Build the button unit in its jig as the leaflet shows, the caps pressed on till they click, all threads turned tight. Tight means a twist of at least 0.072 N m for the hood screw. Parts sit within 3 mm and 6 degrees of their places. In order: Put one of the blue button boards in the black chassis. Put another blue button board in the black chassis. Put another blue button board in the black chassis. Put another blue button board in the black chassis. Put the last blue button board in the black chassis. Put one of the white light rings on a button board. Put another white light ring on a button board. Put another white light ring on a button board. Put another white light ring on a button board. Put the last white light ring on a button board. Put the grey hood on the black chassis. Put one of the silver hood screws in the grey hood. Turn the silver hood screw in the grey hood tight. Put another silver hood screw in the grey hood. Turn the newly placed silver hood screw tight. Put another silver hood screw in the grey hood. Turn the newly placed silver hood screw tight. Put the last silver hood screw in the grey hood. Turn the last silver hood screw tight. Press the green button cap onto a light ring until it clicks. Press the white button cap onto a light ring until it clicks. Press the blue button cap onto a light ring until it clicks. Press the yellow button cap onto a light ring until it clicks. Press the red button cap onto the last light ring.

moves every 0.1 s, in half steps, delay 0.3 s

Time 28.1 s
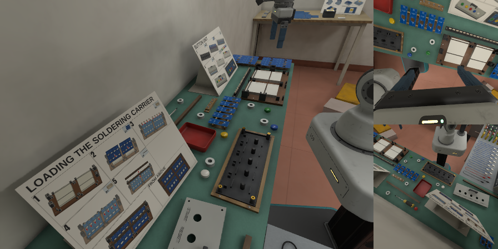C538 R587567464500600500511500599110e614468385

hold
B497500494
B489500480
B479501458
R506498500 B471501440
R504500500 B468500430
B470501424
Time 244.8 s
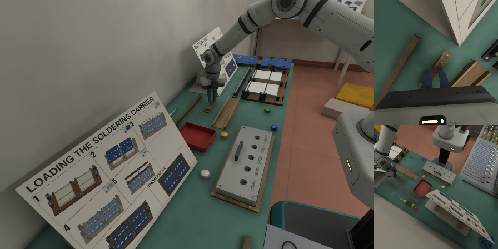C538 R524639475499600500597501524010e577523424

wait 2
R500484500
R500464497
R501444484500496500500
R500436468499492498500
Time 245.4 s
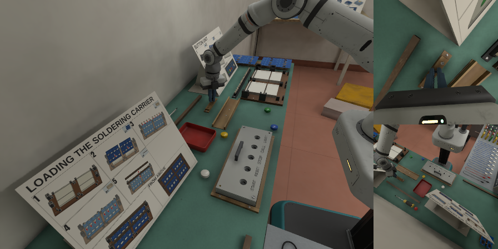C538 R524638475499600500597501524007e577523424

R499452450500480497500
R498476431500468500500
R497492419500464500500
R495498413500464500500
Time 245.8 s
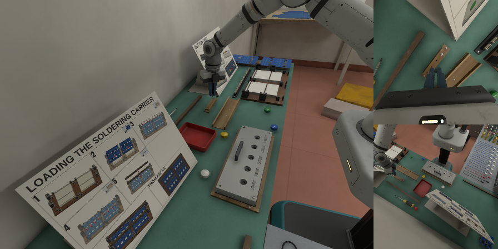C538 R524627470500600500596500529007e579515420

R496500410500464500500
R497500412499464498500
R497500412499466498500
R497500412500466500500
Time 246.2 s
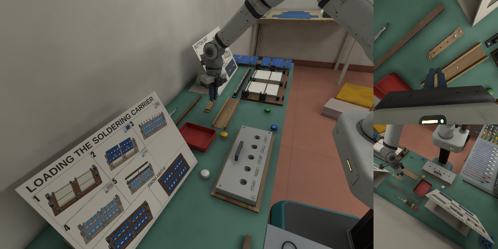C538 R523625452500600501585500553007e579506410

R496498410498464501500
R497498409498464501500
R498500411500464500500
R497500412499464498500
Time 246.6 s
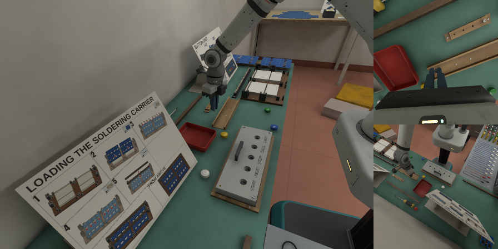C538 R522625433500600501567500574007e578500400

R497500412499464498500
R497500412500464500500
R496500410500464500500
R496500410500464500500
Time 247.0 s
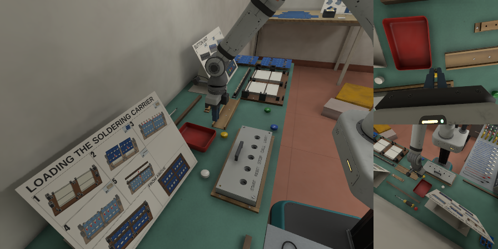C538 R521625413500600500544500590007e577495390

R498500411497466500500
R498498411497466500500
R497498412500464500500
R496500410500464500500
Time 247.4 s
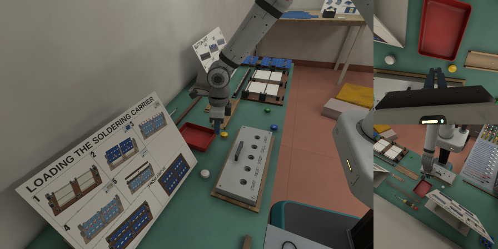C538 R520625394500600501518499598007e576493380

R497500412500464500500
R497500412498464501500
R498500411498464501500
R497500416499468498500
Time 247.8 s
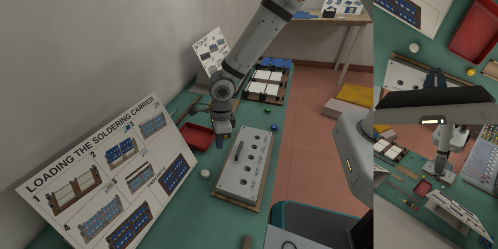C538 R520625374500600501491499600007e575491369

R499500450499480498500
R498500484
hold
hold
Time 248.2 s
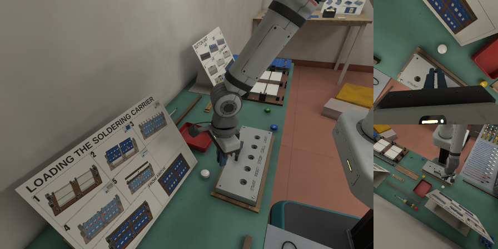C538 R519625356500600501467500594007e575491359

R500500466500486500500
R498500435500474500500
R497504433501474502500
R498510452500482500500
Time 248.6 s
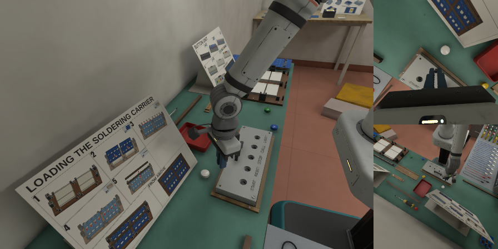C538 R519625355500600500464500593007e574491358

R498514477500490500500
R500516493500490500500
R502512499500460500500
R501504502500424500500
